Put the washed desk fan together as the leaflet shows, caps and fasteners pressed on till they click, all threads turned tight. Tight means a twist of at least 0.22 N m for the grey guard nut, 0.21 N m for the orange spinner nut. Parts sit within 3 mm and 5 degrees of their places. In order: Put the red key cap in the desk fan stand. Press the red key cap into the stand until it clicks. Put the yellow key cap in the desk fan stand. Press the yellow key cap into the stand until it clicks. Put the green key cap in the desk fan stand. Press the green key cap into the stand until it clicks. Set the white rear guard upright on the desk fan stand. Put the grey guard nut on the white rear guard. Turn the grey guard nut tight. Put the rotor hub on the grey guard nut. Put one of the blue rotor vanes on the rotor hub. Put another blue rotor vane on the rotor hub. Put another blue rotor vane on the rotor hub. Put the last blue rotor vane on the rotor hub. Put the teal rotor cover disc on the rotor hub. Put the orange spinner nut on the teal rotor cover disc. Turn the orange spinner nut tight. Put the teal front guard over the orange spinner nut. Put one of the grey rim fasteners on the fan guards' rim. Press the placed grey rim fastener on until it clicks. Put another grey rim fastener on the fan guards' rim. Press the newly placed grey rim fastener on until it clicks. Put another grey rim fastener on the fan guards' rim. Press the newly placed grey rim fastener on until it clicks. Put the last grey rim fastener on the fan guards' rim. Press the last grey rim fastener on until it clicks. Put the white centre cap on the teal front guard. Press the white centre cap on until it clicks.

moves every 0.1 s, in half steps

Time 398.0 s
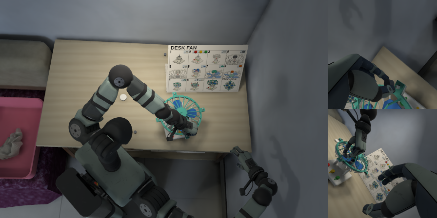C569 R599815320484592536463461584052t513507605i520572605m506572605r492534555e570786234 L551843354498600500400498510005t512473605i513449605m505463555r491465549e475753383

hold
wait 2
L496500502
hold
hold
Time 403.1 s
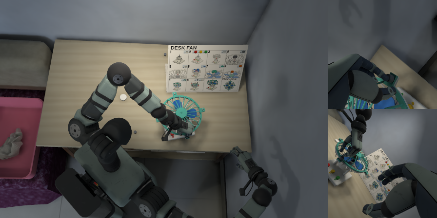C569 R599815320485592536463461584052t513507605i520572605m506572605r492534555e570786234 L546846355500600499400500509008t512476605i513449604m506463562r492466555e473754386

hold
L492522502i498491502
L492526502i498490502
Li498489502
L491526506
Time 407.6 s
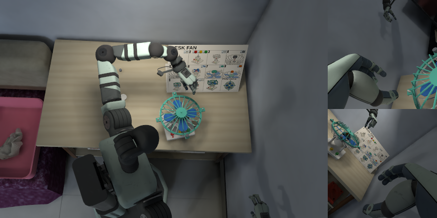C569 R613815269499592539497461592052t513507605i520572605m506572605r492534555e553786200 L552817399527592472436539566020t512483605i513438606m506463562r492466555e454788427

hold
hold
hold
hold
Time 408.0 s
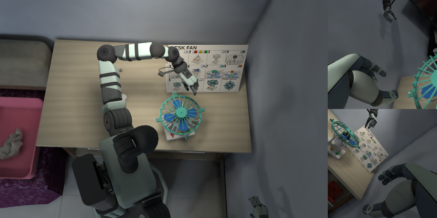C569 R611814269500592539497461592052t513507605i520572605m506572605r492534555e553786200 L552817399527592472436539566020t512483605i513438606m506463562r492466555e455788427

hold
hold
hold
hold
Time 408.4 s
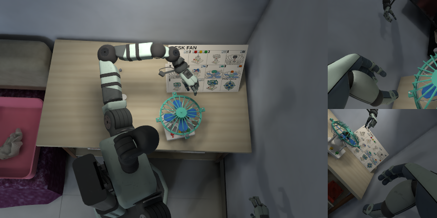C569 R612815269499592539498461592052t513507605i520572605m506572605r492534555e553786200 L552817399527592472436539566020t512483605i513438606m506463562r492466555e455788427

hold
hold
L466502493502494501500
L431504490503488502500
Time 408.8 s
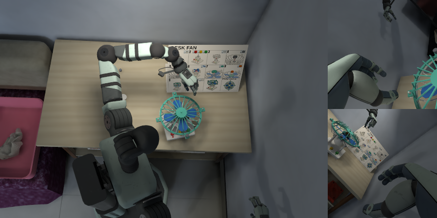C569 R612815269499592539498461592052t513507605i520572605m506572605r492534555e553786200 L550818398527592473435538565020t512483605i513438606m506463562r492466555e453790427

L400510499502482504500
L384518517504478505500e434612481
L386532540505474508500e431592467
L385544561505466510500e418570454
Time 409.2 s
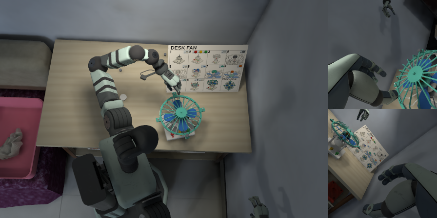C569 R612815269499592539497461592052t513507605i520572605m506572605r492534555e553786200 L529821401528594480425535556020t512483605i513438606m506463562r492466555e440812424

L398546574505464510500e422542452
L417546581505466510500e431510455
L431552589504466512500e434488455
L443554596504464512500e441466462
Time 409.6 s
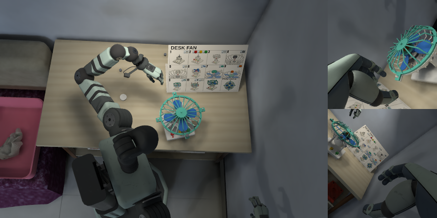C569 R612815269499592539497461592052t513507605i520572605m506572605r492534555e553785200 L511832419526596489411528535020t512483605i513438606m506463562r492466555e424818413

L451554602504462512500e456458473
L459554604504460512500
L470556606504460512500
L480558608502462513500
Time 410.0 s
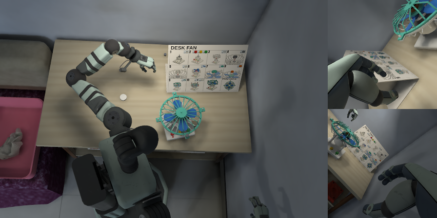C569 R612815269499592539498461592052t513507605i520572605m506572605r492534555e553785200 L502844441519598498402519509020t512483605i513438606m506463562r492466555e418812409

L492560608500462512500
L501562609500462512500
L511560608501462510500
L524560606501464510500
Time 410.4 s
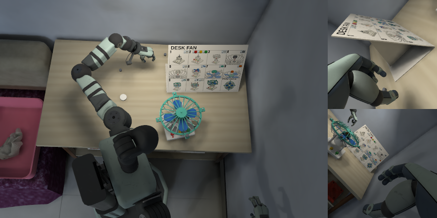C569 R612815269499592539498461592052t513507605i520572605m506572605r492534555e553785200 L501857464511599501402511482020t512483605i513438606m506463562r492466555e425809415

L539558601498466511500
L553558596499468509500
L570554585500470507500
L578548572499474506500
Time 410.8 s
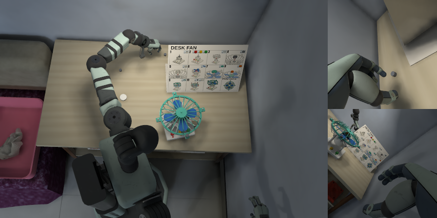C569 R612815269499592539498461592052t513507605i520572605m506572605r492534555e553785200 L511870485503600501408503460020t512483605i513438606m506463562r492466555e444806426

L573534550500480504500
L561522531501486503500
L544512516500490500500
L530506509500494500500
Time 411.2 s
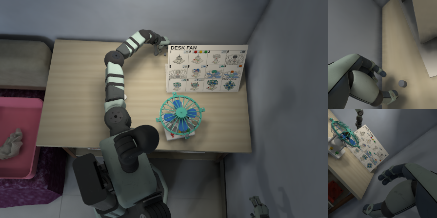C569 R612815269499592539498461592052t513507605i520572605m506572605r492534555e553786200 L523876493500600500414500450020t512483605i513438606m506463562r492466555e461805430

L518502504502496501500
L512502500
L504500500
L500498500500500500500
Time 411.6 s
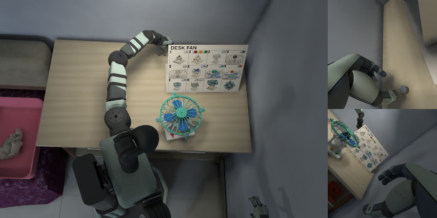C569 R612815269499592539498461592052t513507605i520572605m506572605r492534555e553786200 L526877494500600500415500448020t512483605i513438606m506463562r492466555e465805430

hold
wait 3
L499498497
L500498496
hold
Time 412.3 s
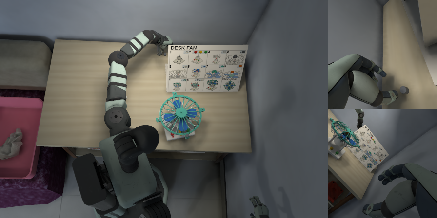C569 R612815269499592539498461592052t513507605i520572605m506572605r492534555e553786200 L527877494500600500414500448020t512483605i513438606m506463562r492466555e465805430

hold
hold
L494520499
L489542498
L489550498
